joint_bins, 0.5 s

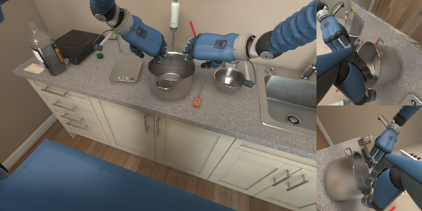R joints 126 0 20 94 -78 34 -11, 774 77 187, 59 28 -76, -11 96 26, 38, tips 26 41 198, 37 104 199, 7 106 199, -22 108 194. L joints 136 -10 -22 108 -80 49 -8, 744 315 186, 59 22 -78, -12 98 18, 39, tips 26 -41 198, 37 -106 200, 7 -108 200, -22 -108 194. Torso joints 371. Camera 96 28 623, 62 23 -75, 34 -94 0

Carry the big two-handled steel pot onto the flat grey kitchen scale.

107 129 127 120 139 139 109 38 128 133 128 128 123 128 128 123 128 128 122 128 110 133 131 122 143 127 111 35 128 123 128 128 136 128 128 135 128 128 134 128 128
